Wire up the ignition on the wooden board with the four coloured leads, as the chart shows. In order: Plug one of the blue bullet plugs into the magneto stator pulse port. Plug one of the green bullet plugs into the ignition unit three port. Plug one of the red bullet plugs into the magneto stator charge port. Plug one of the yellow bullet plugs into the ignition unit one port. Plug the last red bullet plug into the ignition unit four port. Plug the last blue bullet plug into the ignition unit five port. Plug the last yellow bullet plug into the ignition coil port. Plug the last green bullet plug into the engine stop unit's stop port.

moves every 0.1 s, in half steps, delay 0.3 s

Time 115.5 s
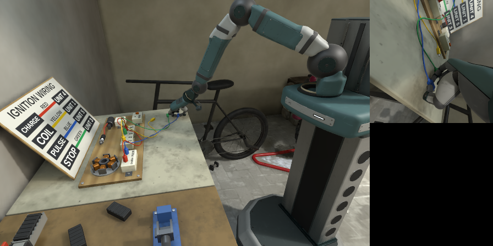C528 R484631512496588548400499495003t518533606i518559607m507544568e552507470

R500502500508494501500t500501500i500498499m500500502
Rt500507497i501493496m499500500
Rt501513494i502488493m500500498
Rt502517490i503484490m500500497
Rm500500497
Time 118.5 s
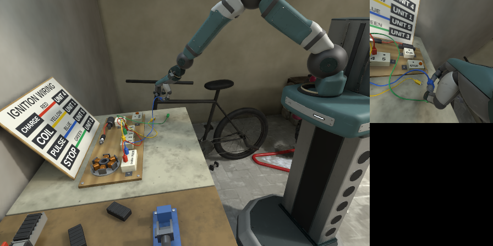C528 R463601494484597485423497564002t517534606i518558607m506545563e557494460

R437502450479518528500
R437502450477518528500
R439502451474516526500
R437502452474514526500
R439504451474514526500
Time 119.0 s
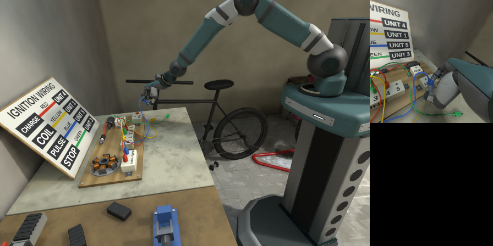C528 R445600481457586471437494577002t517534606i518558607m506545563e551500455

R446518455478510526500
R454534464482508524500
R465546473488504521500
R476550482494502519500
R485544487497500514500
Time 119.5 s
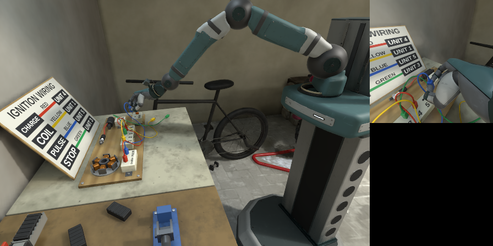C528 R429603468436566461447498585002t517534606i518558607m506545563e543511451

R489534491497500510500
R493520495
R498508498
R500502502500500502500
R502500502
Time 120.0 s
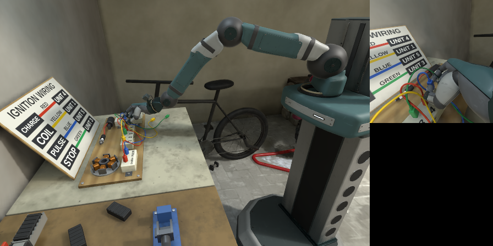C528 R424613465428557459448496585002t517534606i518558607m506545563e538523450

hold
R500500500
R500504500500500502500
R502510500500500504500
R502514500i504483489
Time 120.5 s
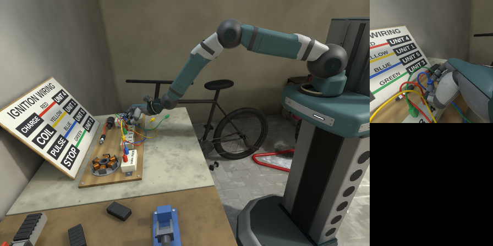C528 R425613465428556459448495585002t517534606i518558607m506545563e538524450

R500514500
R500512500
R500512500
R500514500
R502518500
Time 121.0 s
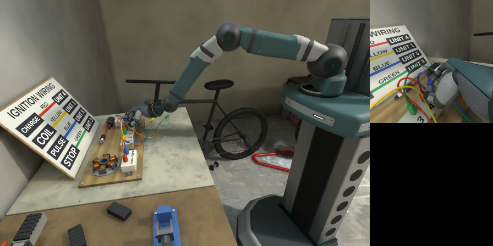C528 R425616465427555459448494585002t517534606i518558608m506545563e537526450

R504520500
R504520500
R504522498
R502520498
R502518498
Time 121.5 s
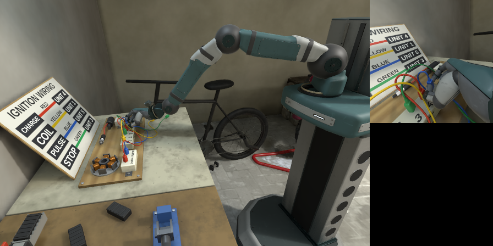C528 R425618465426554460448493585002t520534606i518558607m506545563e537528451

hold
hold
R500506498498500498500t500517490i504483490
R498500498t499511495i502490495m500500503
R496500500t498501499i500500499m500500506
R498498502500500500500t498495500i499507500m500498509
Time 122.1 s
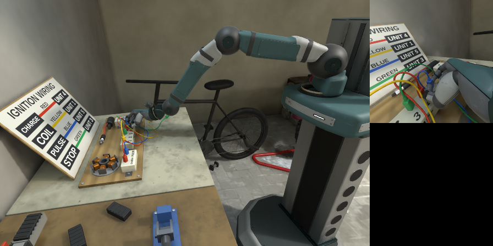C528 R425619465427554460448493585002t520534606i518558608m506545563e536529451

R505498506t498494501i499508500m500500504
R513494511500502500500t498494501i499508500m500500502
R521482512t499496500i500503500m500500502
R523470512500502500500t499498500i500500501m500500504
R519458510506500495500t500501500i500499500
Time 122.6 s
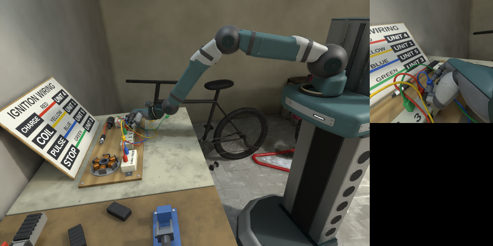C528 R425619466427555460449494586010t518529607i518564608m506544571e537527451

R515446507511496491500i500499500
R508432503517492484500
R504426504522488478500
R509442511524486476500
R516464523524486476500
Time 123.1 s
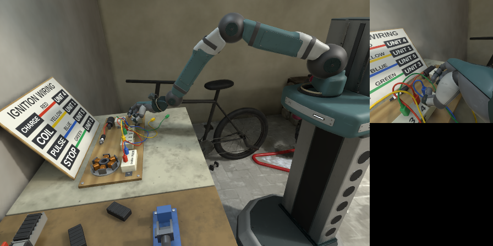C528 R431608469430560462448492585012t517528607i517566608m506544574e542514452

R523482532524486474500
R529494535524486474500
R532498539522486474500
R532502541522486474500
R532508541522484474500
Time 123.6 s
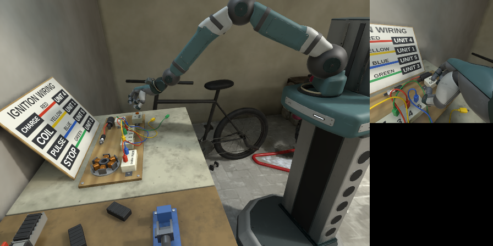C528 R436598474450581471435487575011t517528607i518565608m506544574e548503453

R534518543520482474500
R534534545518482474500
R536550547518482474500
R536560547514484477500
R534562543512486479500
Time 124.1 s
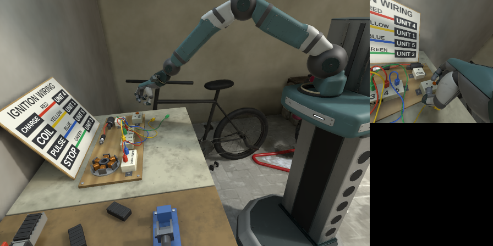C528 R446601486475595482422491562011t517528607i518565608m506544574e550502458

R530560537507492485500
R523556528503498494500
R516546521
R511532515500502500500
R507518509
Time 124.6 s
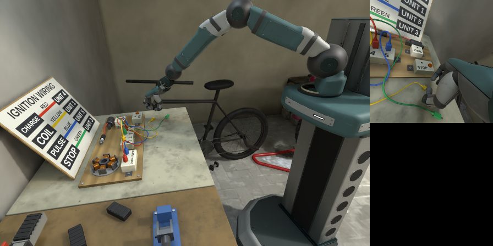C528 R455617497494599491415500552011t517528607i518565608m506544574e547511464

hold
hold
hold
hold
R500500500
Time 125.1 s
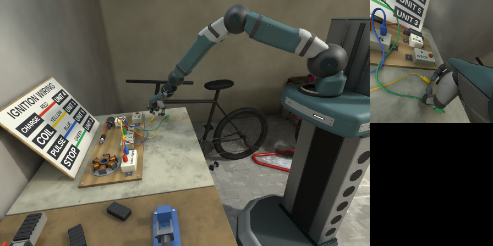C528 R457623500495599491415500553011t517528607i518565608m506544574e547513465

R500500500500500500500
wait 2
R486508501
R472516503
R468526501500498500500
R472530501
R486528499
R494522501t500504500i500495500
R500514500
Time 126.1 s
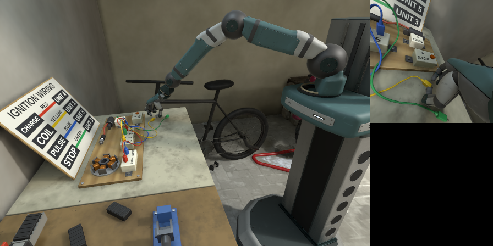C528 R452628500495599491415500552011t517528607i518565608m506544574e543521466

R500508500
R500504500502498500500t500500499i500498499
R500500500504494498500t501504497i501495497m500500498
R500498500510486497500t500499499i500498499m499500500
R500498500514482497500t501503499i501496499m500500498
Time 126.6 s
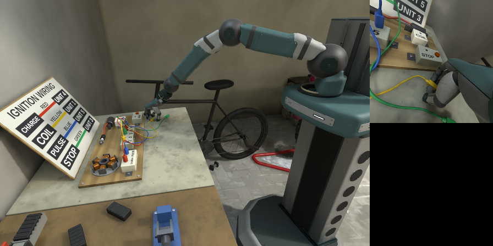C528 R450632500495599491415500552006t517532607i518561608m506544574e542524466

R500500498518476494500i501496499m500500497
R500500498520472494500t501504499
R500500498522470494500t500503499m500500497
R500500500522470494500t500502500i500497500m500500497
R502500500522472494500t500501500i500498500m500500497
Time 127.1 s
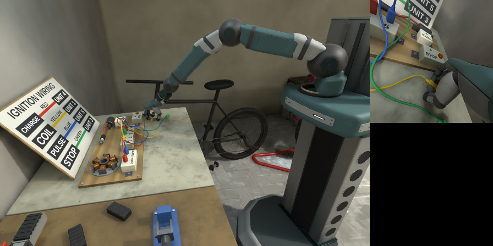C528 R451632501499600502407498537002t518533605i519558607m506544571e542524465

R502502498522472494500
R502502498524470496500t499500500
R500502498524472498500t499499500i500499500m500500502
R500502498524472500500
R502502498526472502500m500500503
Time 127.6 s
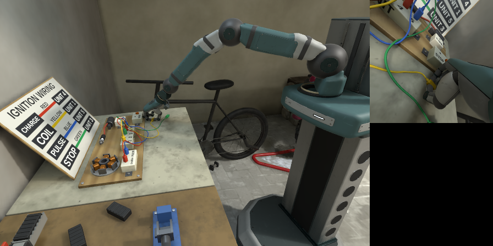C528 R451632501501597523401498510002t518534606i519558608m506544567e542523464

R502502498526474504500m500500503
R502502498526476504500
R500502498524478502500m500500502
R500502498520482500500
R500502500514488501500
